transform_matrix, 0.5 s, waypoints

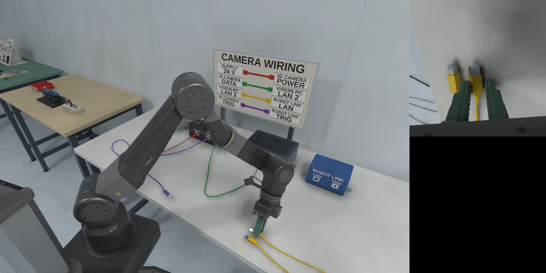R 236 -479 22, -36 12 -93, 88 -29 -38, 19. Base. Camera -287 -492 727, 78 30 -54, 35 -94 -2
matrix: 0.314 0.880 -0.357 0.236 0.949 -0.292 0.116 -0.479 -0.002 -0.375 -0.927 0.022; gripper: 0.019
base: 0.000 0.000 0.000

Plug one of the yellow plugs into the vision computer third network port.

matrix: 0.313 0.911 -0.267 0.233 0.950 -0.300 0.090 -0.478 0.001 -0.282 -0.959 0.018; gripper: 0.018
